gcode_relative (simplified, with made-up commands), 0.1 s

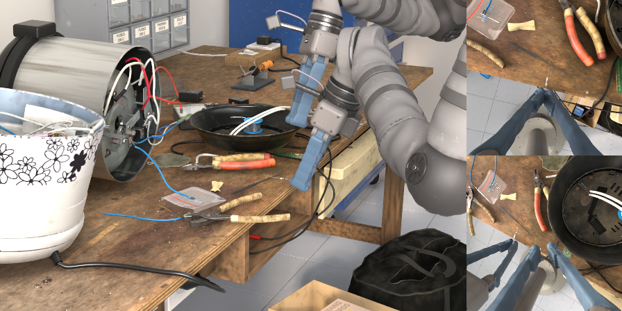R 423 -105 87, 19 30 -93, 42 -88 -20, 13. L 388 8 9, 38 -3 -93, -8 -100 0, 0. Camera 128 1241 479, 28 -90 -32, -95 -30 0

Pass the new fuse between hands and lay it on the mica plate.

T1 G91 G1 X0.3 Y2.5 Z-0.2 A0.7 B-1.5 C4.0 S13.1
T2 G91 G1 X2.5 Y2.9 Z5.2 A-0.3 B-0.4 C-3.6 S0.0
